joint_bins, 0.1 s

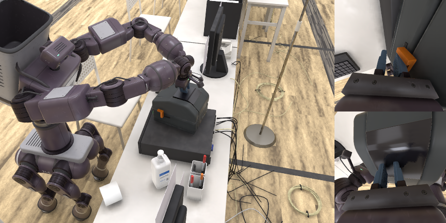R joints 126 17 -88 43 -68 74 -114, 787 166 303, 8 25 -96, -24 -94 -26, 19. L joints 106 71 -95 79 125 -67 5, 746 297 175, -9 -36 -93, -24 -90 37, 20. Torso joints 139. Camera 938 -929 1193, -16 71 -69, 98 22 0

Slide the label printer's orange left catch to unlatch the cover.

130 129 129 127 129 131 128 54 132 131 131 128 129 121 129 54 128
